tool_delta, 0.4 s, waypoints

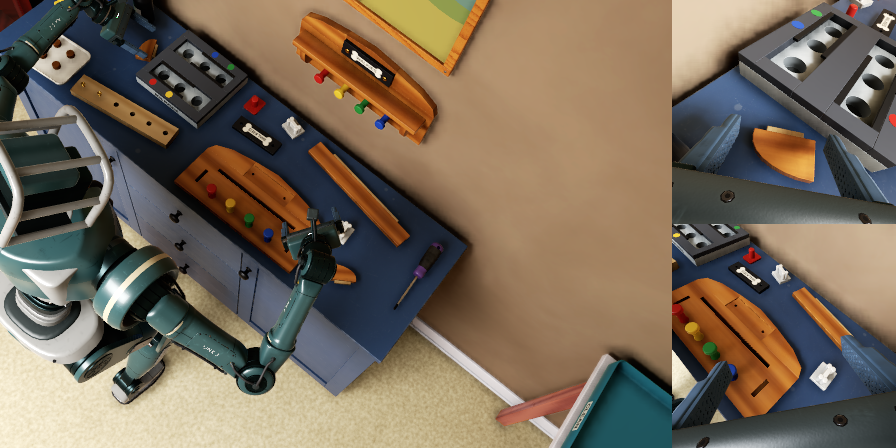R 167 1446 610, -1 64 77, 92 -29 26, 110. L -287 1629 1209, 79 60 -11, -15 1 -99, 84. Base. Camera 1671, 14 91 38, 99 -16 0

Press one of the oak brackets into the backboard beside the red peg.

R500500500 L477504520499500500500 B500500500
